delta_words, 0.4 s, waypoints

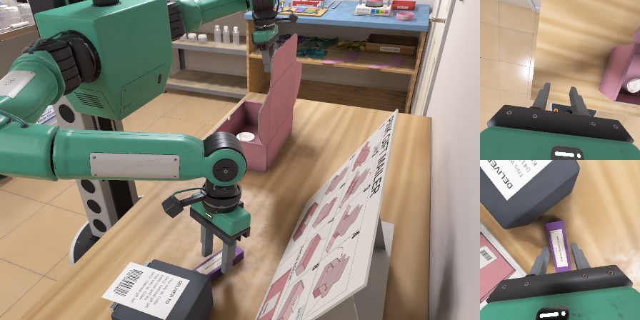R -58 538 507, -10 99 -9, -69 0 72, 45. L 89 423 1241, 13 99 -5, -38 0 -93, 40. Base. Camera 567, -1 54 84, 100 3 0

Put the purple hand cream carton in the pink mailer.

R down 10 away 1 tipaway 0 L right 0 tipaway 0 B500500500
